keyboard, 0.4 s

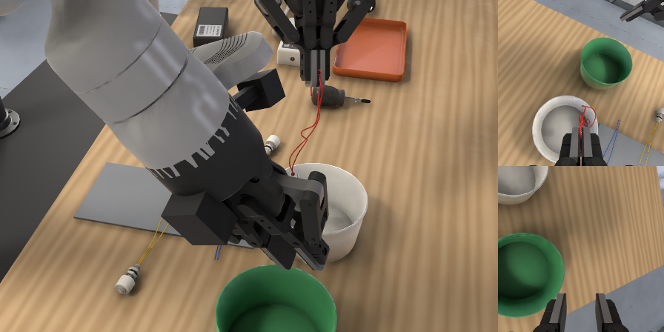R 33 370 318, 53 85 2, 78 -48 -41, 25. L 68 334 535, 1 82 -57, -97 -13 -21, 1. Camera 565, 0 67 75, 100 0 0

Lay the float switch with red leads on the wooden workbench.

R> a3 r7 s21 k4 e2 L> d1 r55 s2 i2 q1 l13
